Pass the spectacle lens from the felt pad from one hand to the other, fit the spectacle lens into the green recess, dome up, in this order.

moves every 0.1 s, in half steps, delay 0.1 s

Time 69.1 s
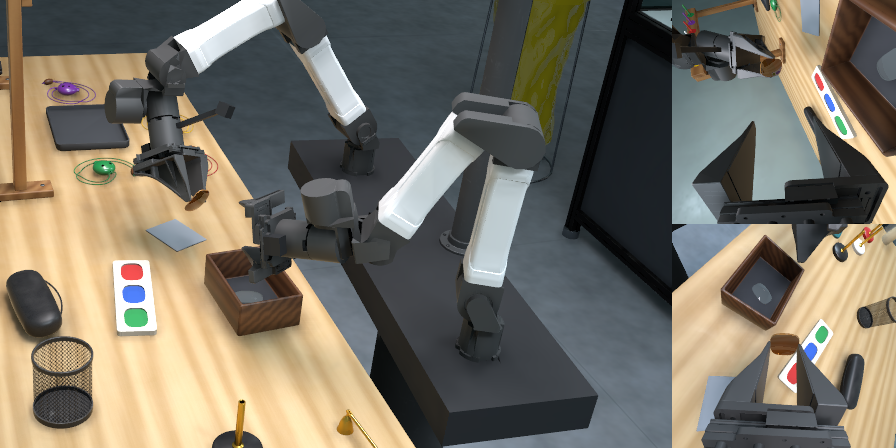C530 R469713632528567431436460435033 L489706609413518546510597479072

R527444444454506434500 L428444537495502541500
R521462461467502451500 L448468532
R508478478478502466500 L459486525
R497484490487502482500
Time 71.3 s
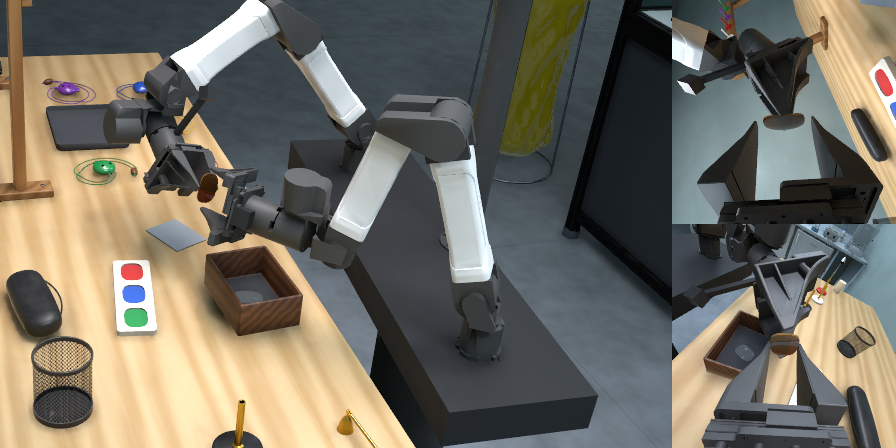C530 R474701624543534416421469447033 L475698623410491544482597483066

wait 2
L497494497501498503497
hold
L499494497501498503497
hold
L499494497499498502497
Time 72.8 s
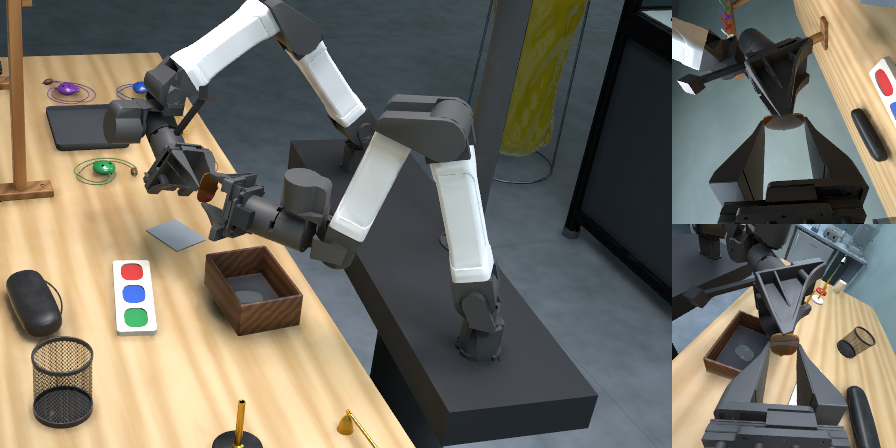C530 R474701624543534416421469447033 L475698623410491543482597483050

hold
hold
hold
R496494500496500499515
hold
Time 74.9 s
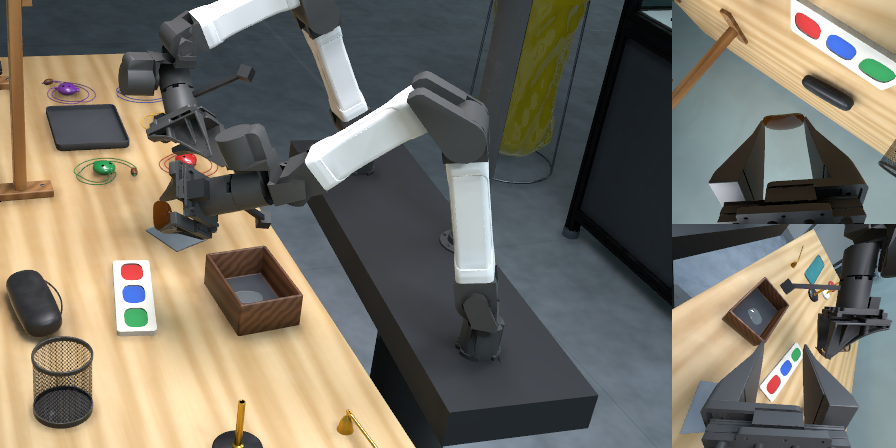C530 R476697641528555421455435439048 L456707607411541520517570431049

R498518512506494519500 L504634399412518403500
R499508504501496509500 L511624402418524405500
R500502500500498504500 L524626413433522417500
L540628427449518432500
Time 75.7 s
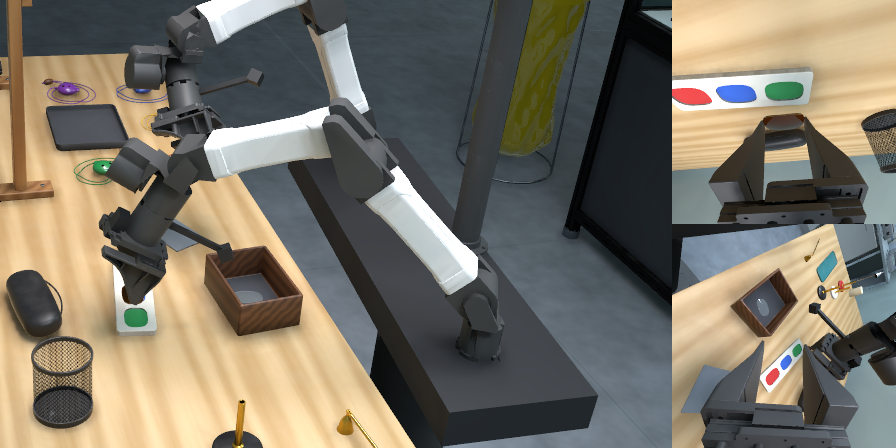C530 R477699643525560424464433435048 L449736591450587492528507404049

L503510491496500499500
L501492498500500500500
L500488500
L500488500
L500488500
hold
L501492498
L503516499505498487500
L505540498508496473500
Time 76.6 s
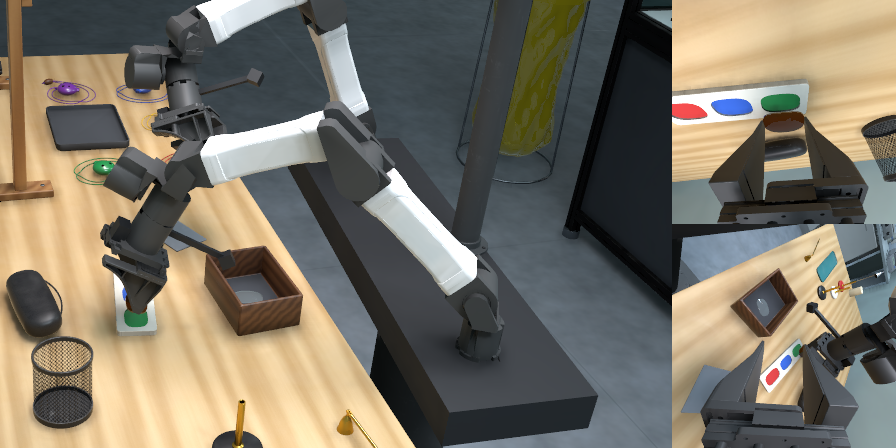C530 R477699643525560424464433435048 L450738591452587492527506404049

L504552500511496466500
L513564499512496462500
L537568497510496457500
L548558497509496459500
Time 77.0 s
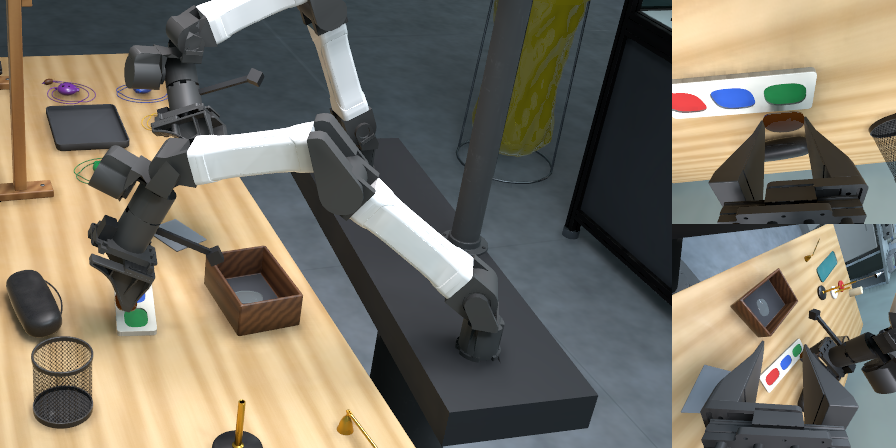C530 R477699643526560424464433435048 L445739592456589494527507404049

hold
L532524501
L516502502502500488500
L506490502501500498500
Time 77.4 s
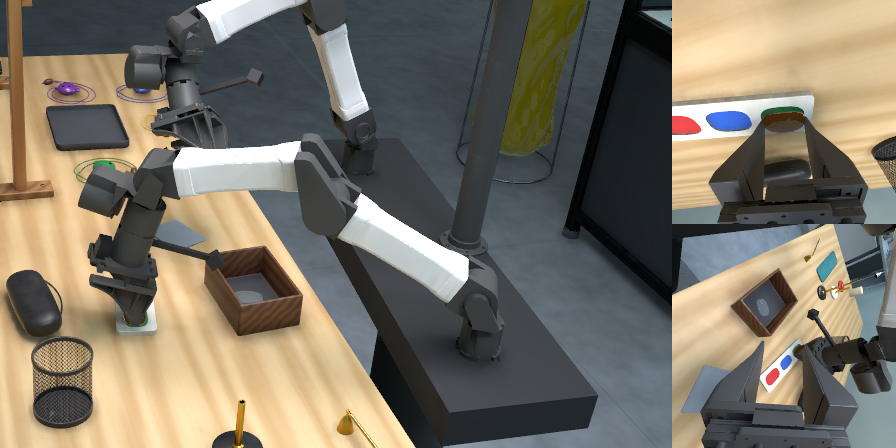C530 R477699643525560424464433435048 L449744591468595495528505404049

L499490504500502500500
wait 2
L499504504503502499500
L495510509504502500500
L497520509505502498500
L498530510506502496500
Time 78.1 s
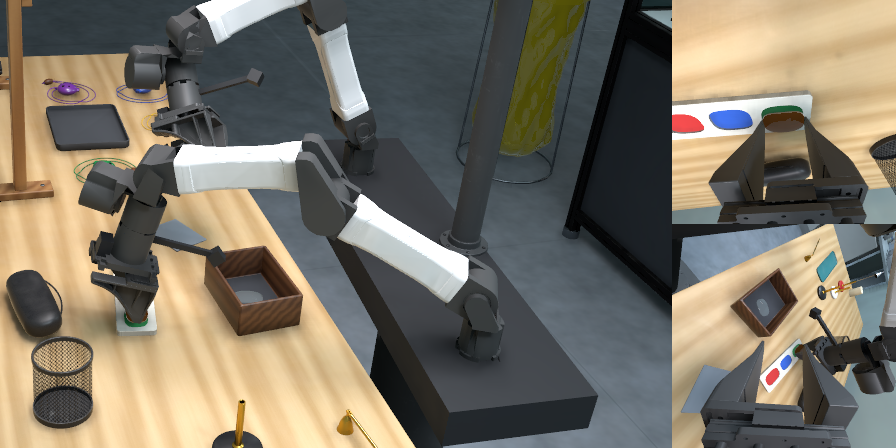C530 R477699643525560424464433435048 L450743592469595495528505404049

L501538509505502493500
L504544508
hold
L504528506
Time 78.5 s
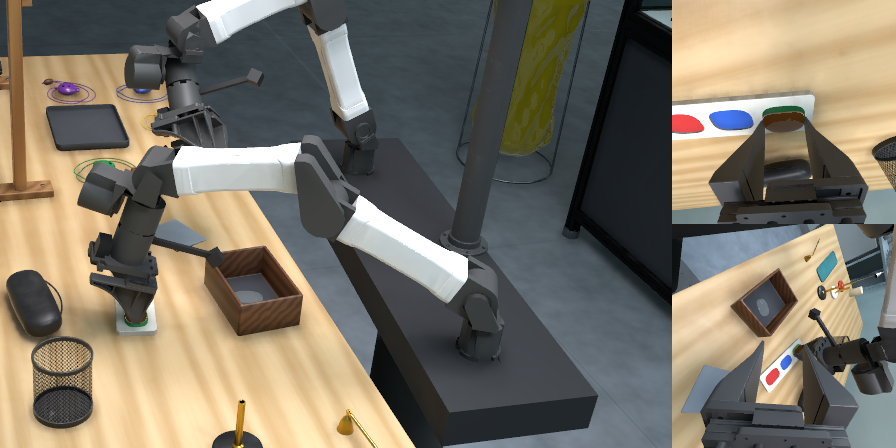C530 R477699643525560424464433435048 L450745592469595496528505404049

L504512501501500496500
L503498499501500498500
L503496499500500500500
hold
hold
L503498499500500500504
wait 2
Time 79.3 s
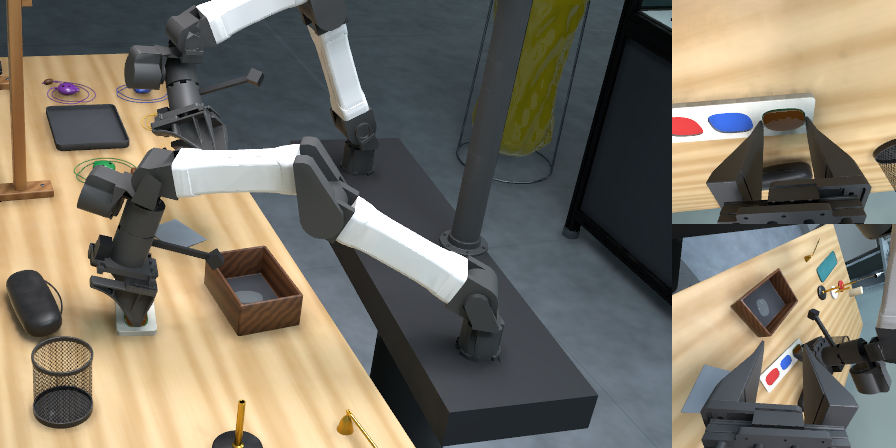C530 R477699643525560424464433435048 L449744592469595496528505404053

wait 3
L506494500500500496500
L509482499500500496504
L508440501500500500500
L501402503502500507500
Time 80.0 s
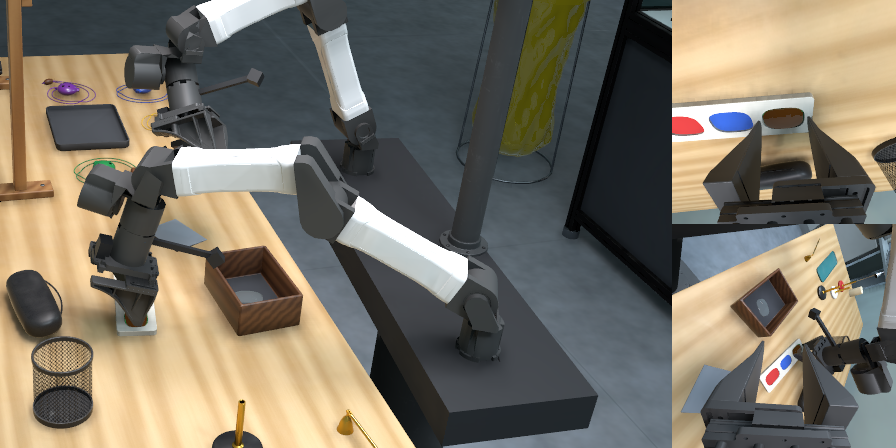C530 R477699643525560424464433435048 L450743592469595496528505404057

L503402503
L502404505502500507507
L505394508
L515396510500498504504
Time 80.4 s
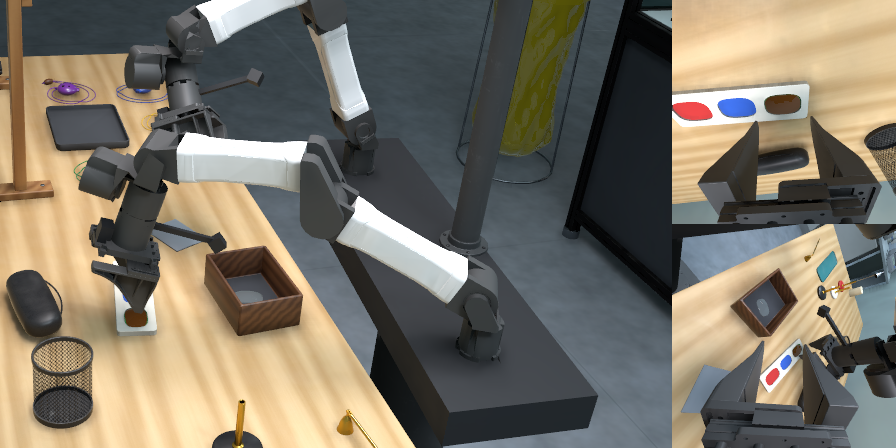C530 R477699643525560424464433435048 L449734592467594496527506404064

L527430508498498495500
L532472506497498486500
L535506504494498481500
L535542503
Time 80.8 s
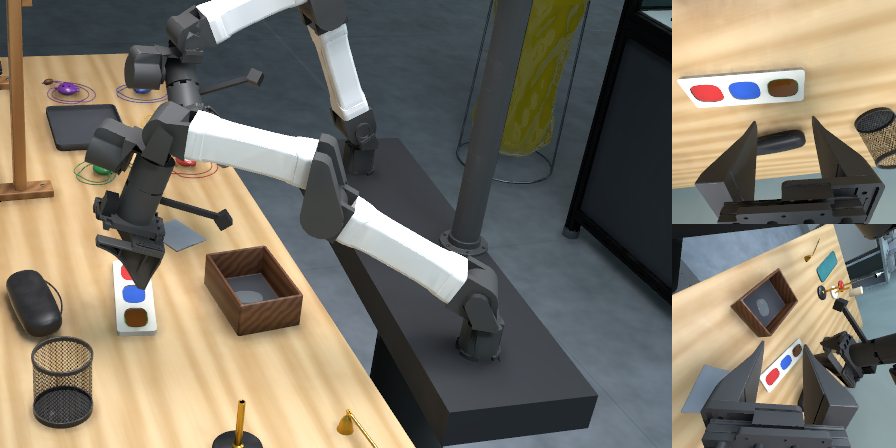C530 R477699643525560424464433435048 L449720593462592497527508404068

hold
hold
hold
hold
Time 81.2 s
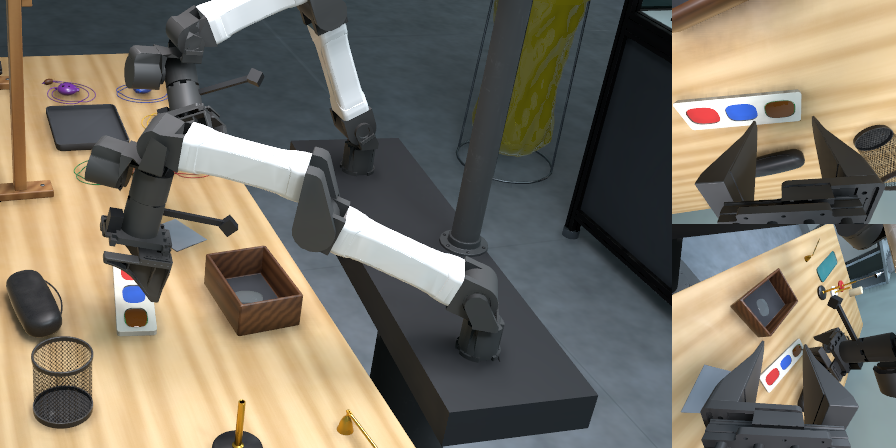C530 R477699643525560424464433435048 L453728593472596496528504404068

hold
L501504503
hold
hold
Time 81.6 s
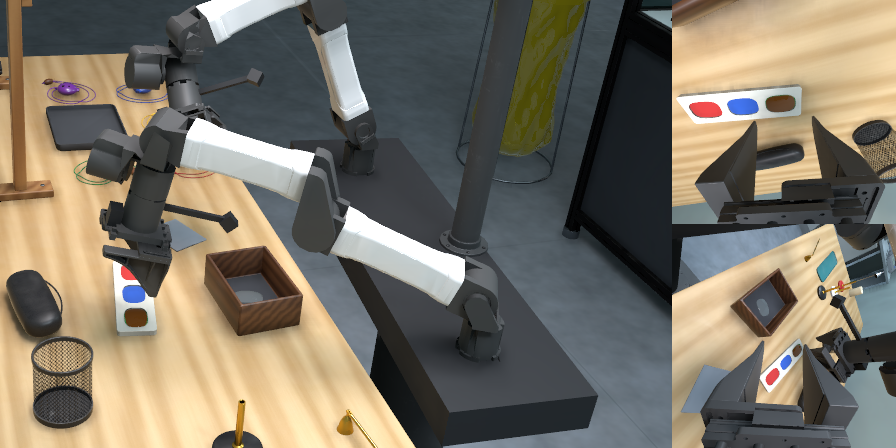C530 R477699643525560424464433435048 L454728593473596495528503404068

L499498504497498501500
hold
hold
hold
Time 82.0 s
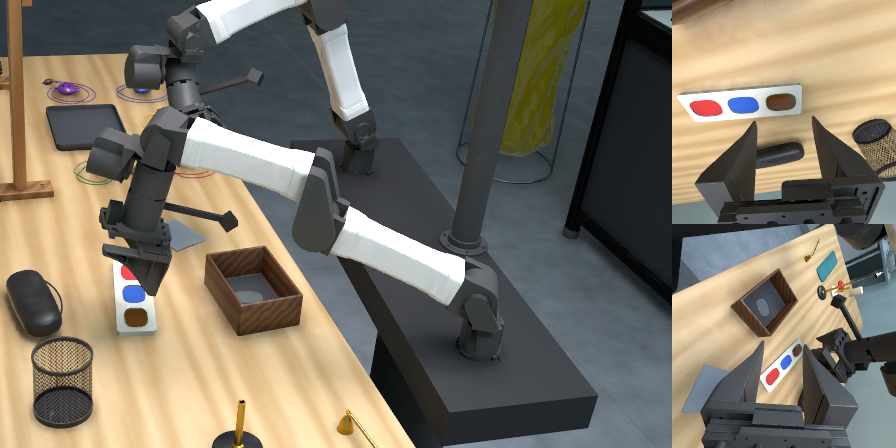C530 R477699643525560424464433435048 L454728593473596495528503404068

hold
hold
hold
hold
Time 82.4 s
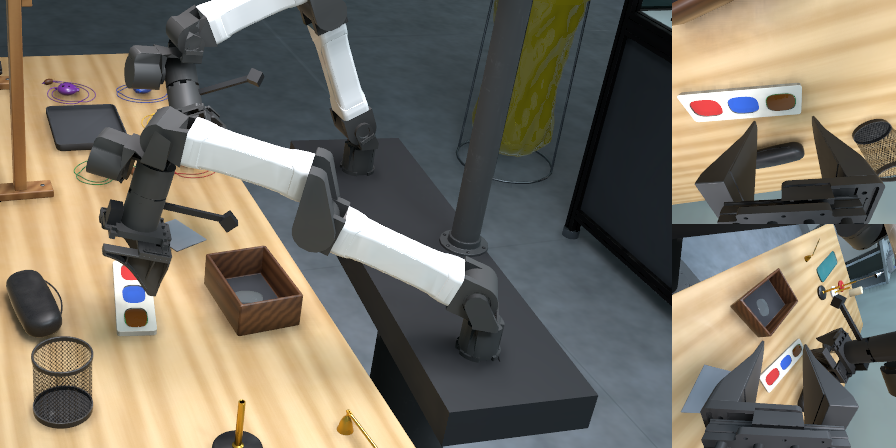C530 R477699643525560424464433435048 L454728593473596495528503404068

done
